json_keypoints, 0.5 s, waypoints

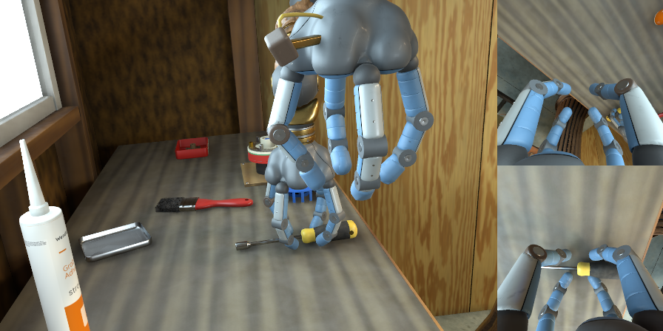R 649 84 965, -1 0 -100, -64 77 1, 54, tips 0 -37 179, 37 0 179, 0 37 179, -36 0 179. L 683 412 1204, 0 -1 -100, 99 -12 0, 56, tips 0 38 179, 37 0 179, 0 -38 179, -38 0 179. Base. Camera 863 868 1383, -14 -94 -32, -98 18 -9
{"right": {"points": [649.6, 83.3, 1085.3, 672.6, 55.4, 965.1, 625.2, 112.3, 965.6], "thumb": [0.0, -36.5, 179.0], "index": [37.1, 0.1, 178.6], "middle": [-0.1, 37.2, 178.7], "ring": [-36.1, 0.1, 179.0]}, "left": {"points": [683.0, 412.4, 1323.7, 720.6, 407.3, 1203.7, 645.1, 416.3, 1203.7], "thumb": [0.0, 37.7, 178.6], "index": [37.4, -0.2, 178.7], "middle": [0.1, -37.9, 179.1], "ring": [-37.6, 0.2, 178.8]}, "base": [0.0, 0.0, 0.000]}

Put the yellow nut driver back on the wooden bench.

{"right": {"points": [649.8, 81.4, 1102.8, 672.8, 53.6, 982.5, 625.5, 110.4, 983.1], "index": [37.0, 0.2, 178.6], "middle": [0.1, 36.6, 178.6], "ring": [-36.4, 0.0, 179.1]}, "left": {"points": [682.8, 410.7, 1324.3, 720.4, 405.6, 1204.3, 644.8, 414.6, 1204.3], "thumb": [0.0, 37.8, 178.5], "index": [37.7, -0.2, 178.8], "middle": [0.1, -38.0, 179.2], "ring": [-37.6, 0.3, 178.9]}, "base": [0.0, 0.1, 0.000]}
